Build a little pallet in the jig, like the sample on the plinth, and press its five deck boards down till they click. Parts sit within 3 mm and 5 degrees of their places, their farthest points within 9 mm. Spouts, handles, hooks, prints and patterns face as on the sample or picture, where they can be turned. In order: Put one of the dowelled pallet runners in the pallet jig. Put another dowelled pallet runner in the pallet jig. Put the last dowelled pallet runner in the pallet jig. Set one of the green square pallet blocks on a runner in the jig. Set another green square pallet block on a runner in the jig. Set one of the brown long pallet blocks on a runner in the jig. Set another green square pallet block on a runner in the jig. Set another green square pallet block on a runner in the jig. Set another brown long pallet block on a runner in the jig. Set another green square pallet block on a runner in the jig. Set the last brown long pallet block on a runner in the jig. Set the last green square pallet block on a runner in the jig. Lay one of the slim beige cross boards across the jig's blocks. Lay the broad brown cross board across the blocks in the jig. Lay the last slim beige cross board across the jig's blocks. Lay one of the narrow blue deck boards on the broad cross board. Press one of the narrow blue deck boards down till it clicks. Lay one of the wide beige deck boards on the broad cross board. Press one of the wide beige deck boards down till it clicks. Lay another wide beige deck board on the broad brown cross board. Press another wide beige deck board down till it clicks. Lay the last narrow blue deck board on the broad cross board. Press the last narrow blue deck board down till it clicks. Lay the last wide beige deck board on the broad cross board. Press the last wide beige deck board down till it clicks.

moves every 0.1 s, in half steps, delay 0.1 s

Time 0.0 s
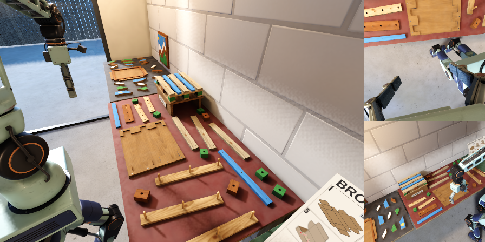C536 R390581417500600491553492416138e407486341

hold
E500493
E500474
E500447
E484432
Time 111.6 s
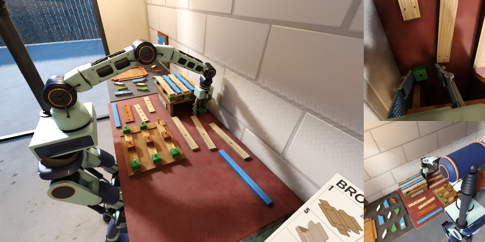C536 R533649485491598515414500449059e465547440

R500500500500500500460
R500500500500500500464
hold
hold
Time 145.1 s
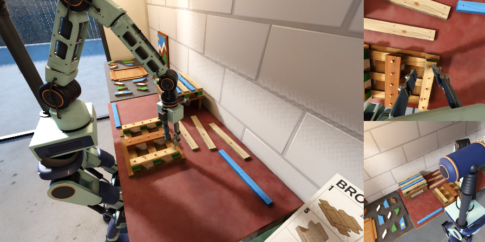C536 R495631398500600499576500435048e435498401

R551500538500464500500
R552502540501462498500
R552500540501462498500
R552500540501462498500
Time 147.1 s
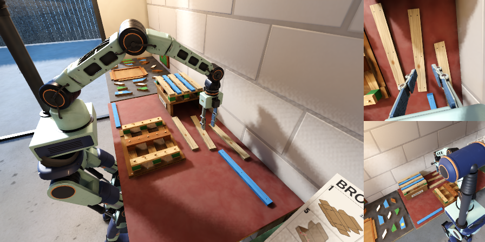C536 R540637432500600500589500545048e465528408

B500498500
R500500500 B500494500
B500490500
B500486500
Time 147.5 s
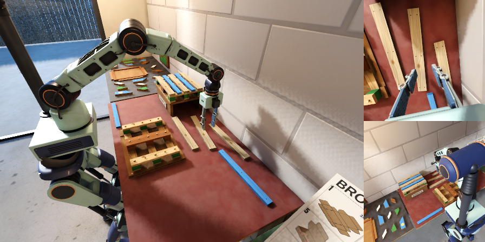C536 R540637431500600500589500545048e465527407

B500482500
B501478500
B501475500
B500472500
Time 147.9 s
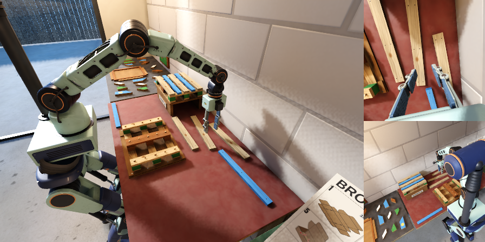C536 R543637424500600500589500545048e468527400

B500469500
B501467499
B501465499
B500463500
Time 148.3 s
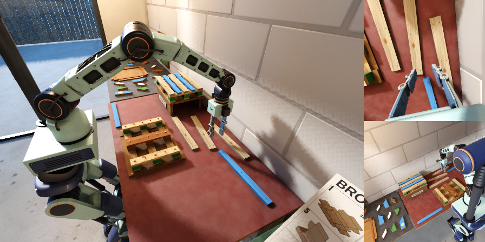C536 R549637412500600500589500545048e474527388

B500462500
B501462500
B501462500
B501462500
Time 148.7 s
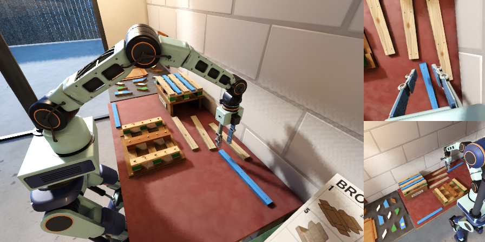C536 R556637397500600500589500545048e481527374

R500500500 B500463500
B500464500
B500466500
B501468499
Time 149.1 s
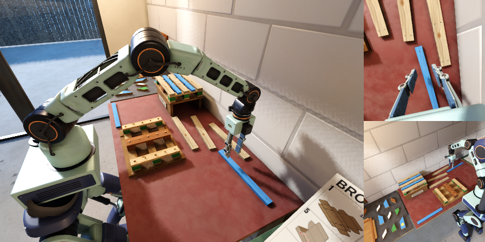C536 R562637382500600500589500545048e487528359

B501471499
B501473500
B500476500
B500480500
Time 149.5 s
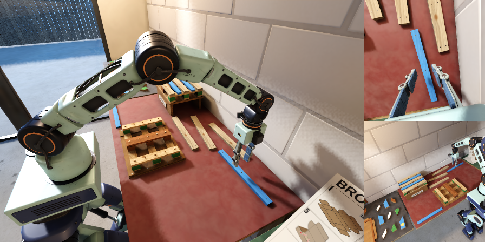C536 R568637370500600500589500545048e493528347

B500484500
B500488500
B500492500
B500496500
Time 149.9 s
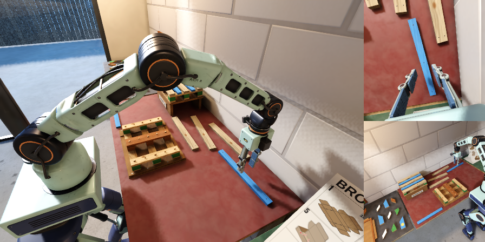C536 R571637363500600500589500545048e496528340

hold
hold
R492514518
R485528535
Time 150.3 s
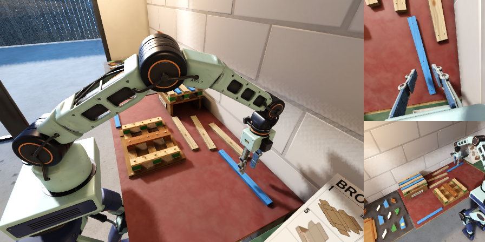C536 R571637363500600500589500545048e496528339

R482546540
R486552533
R489546519
R497532507
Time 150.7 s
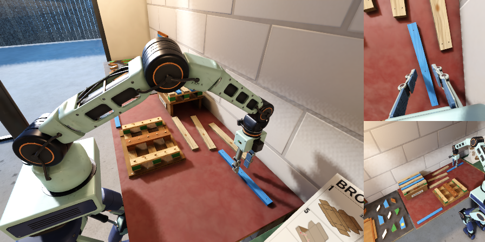C536 R568646370500600500589500545048e498531343

R502514501
hold
R500500500
R498500499500500500460
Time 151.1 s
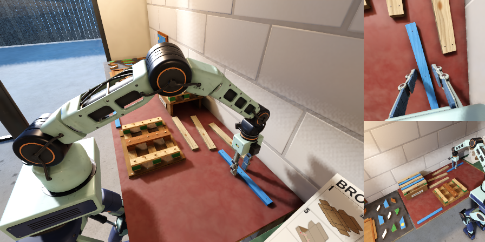C536 R568650371500600500589500545048e499533344

R501500498500500500460
R501500498500500500460
R500500500500500500463
hold
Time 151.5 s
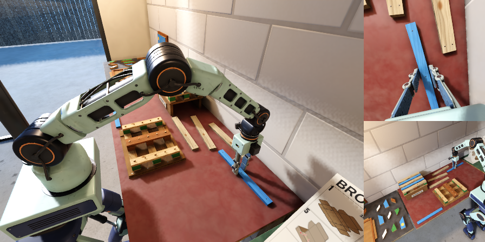C536 R568650371500600500589500545025e499533344

hold
R500496500
R497474501
R492446503
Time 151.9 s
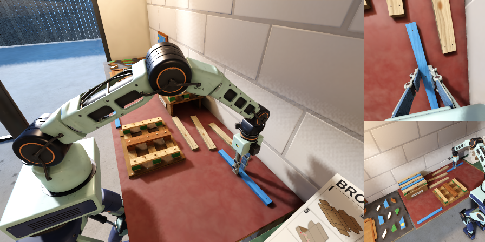C536 R568650371500600500589500545025e499533344

R474424515
R451420527500502500500
R426434540
R413454545499502502500
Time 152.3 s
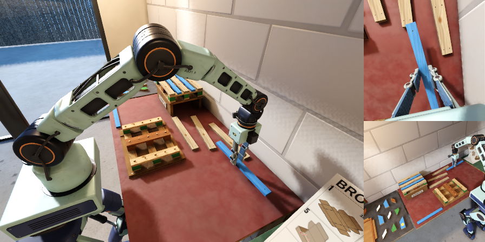C536 R562636374501600500590499544025e491521344

R407474549
R402484551
R401494553501502503500
R399498552
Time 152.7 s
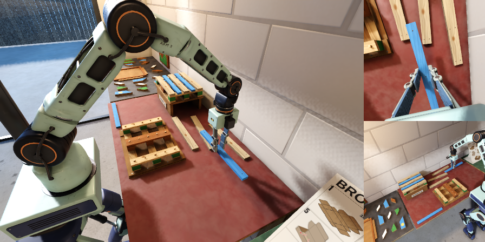C536 R542629385501600500590499543025e479509348

R402500551499502502500
R402500551
R401500553499502502500
R402500551
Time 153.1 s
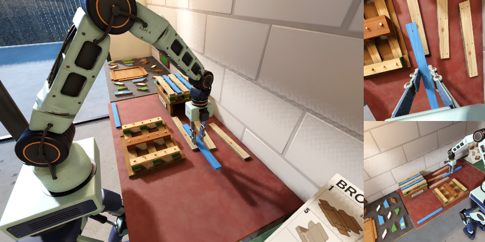C536 R521628396501600500591499542025e469502353

R402500551
R402500551
R401500553501502503500
R401500553
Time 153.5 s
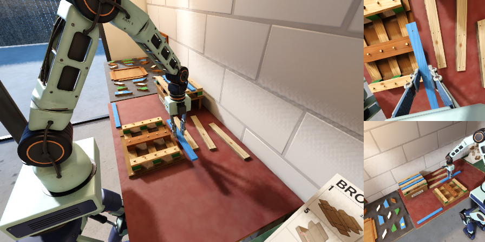C536 R499629407501600500591499541025e460498358

R403504552500502500500
R408508547500502500500
R427516538
R453522523
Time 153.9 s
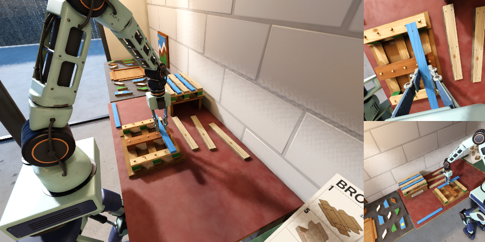C536 R478629419501600500592499540025e452496364

R480516511
hold
R500500500
hold
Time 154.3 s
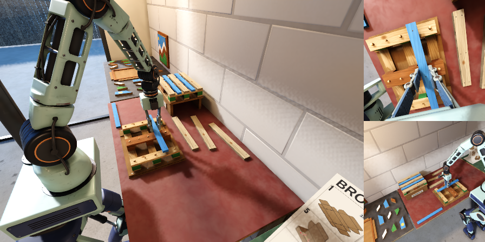C536 R472633422500600501592500540025e451497367

R500502500
R503508503
R506516507
R504518506
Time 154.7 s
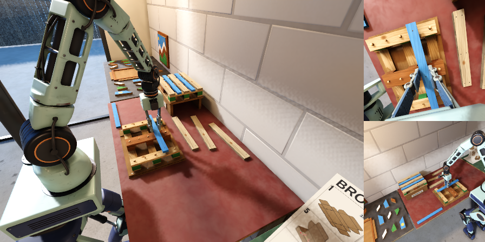C536 R472633422500600501592500540025e452498367

R501514503
R500512500
R502514501
R500508500
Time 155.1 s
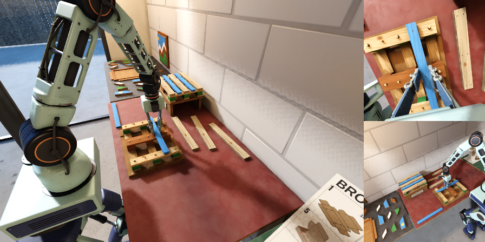C536 R473637423500600501592500540025e454499370

hold
R500508500
hold
R500508500502500501510
R500506500
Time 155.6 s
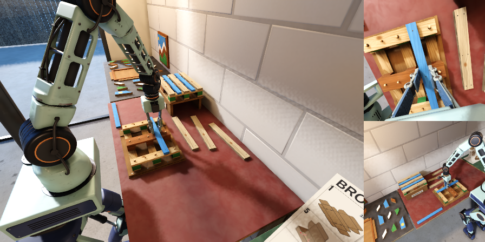C536 R473637423500600500592500540025e454500370

R500502500500500500504
hold
R500496500
hold
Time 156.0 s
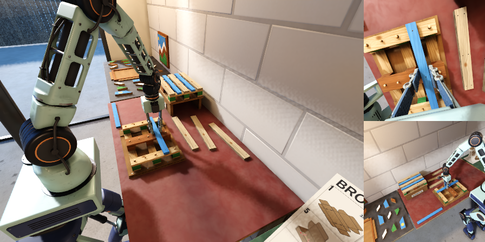C536 R473637423500600501592500540029e454500370

R500498500
R500486500
R500476500
R500478500
R500488500
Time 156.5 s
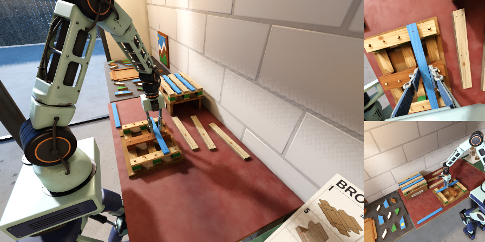C536 R473634423500600501592499540029e453498368

hold
hold
R500500500500500500471
hold
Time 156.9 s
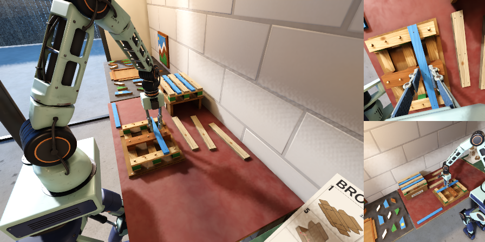C536 R473633423500600501592499540029e452498367

hold
hold
hold
hold
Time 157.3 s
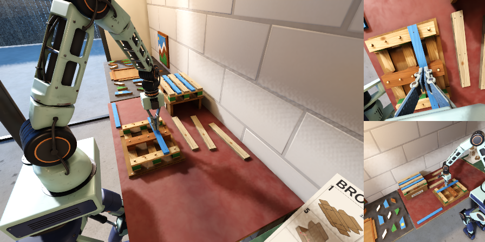C536 R473633423500600501592499540000e452498367

R500502500
R500512500
R500524500
R500528500
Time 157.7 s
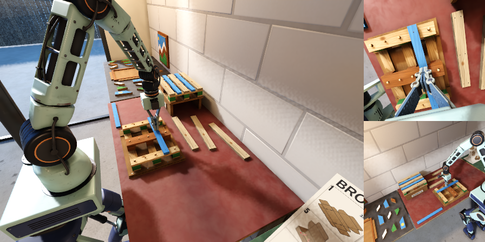C536 R473634423500600501592499540000e452498368

R500524500
R500528500
R500532500
R500534500
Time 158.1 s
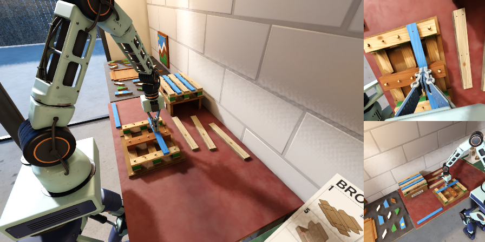C536 R473636423501600501592499540000e453499370

hold
hold
R500518500
R502502501
R512486503
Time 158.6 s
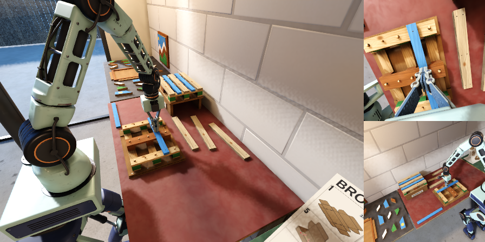C536 R473636423501600500592499540000e453499370

R530472506
R560474513500502500500
R590486519500506500540
R603496523500506500540
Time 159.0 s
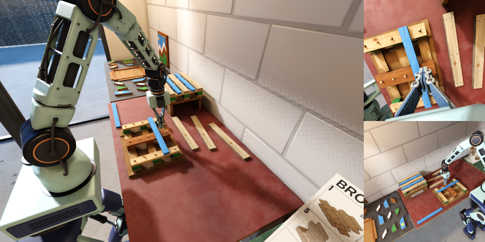C536 R482631425501600501592499539000e455499368

R608500523500506500540
R604500521500506500540
R605500524500504500538
R603500523501504498500
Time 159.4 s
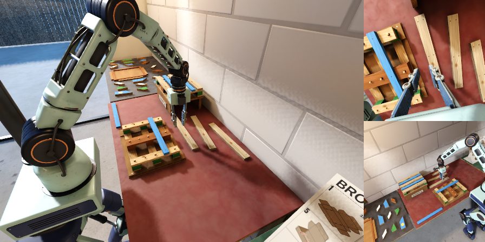C536 R505631430499600500594501534039e466507370

R606504522501506498500
R604508521501506498500
R596516520501504498500
R568530514501504498500
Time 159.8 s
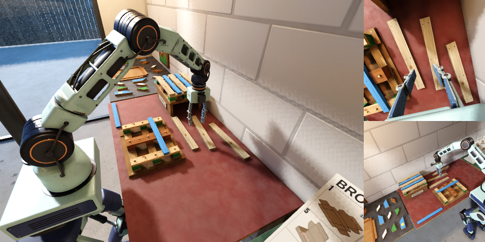C536 R528632434499600499595501531056e477519374

R539538510
R515526505501502498500
R504508502
hold
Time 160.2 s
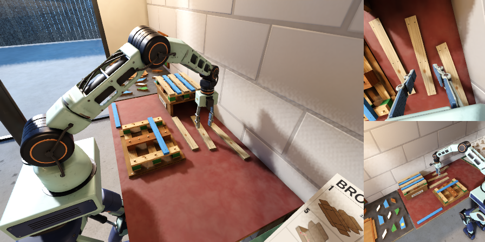C536 R535638436499600499596501529056e483529378

hold
R494512519
R489526535
R487544540
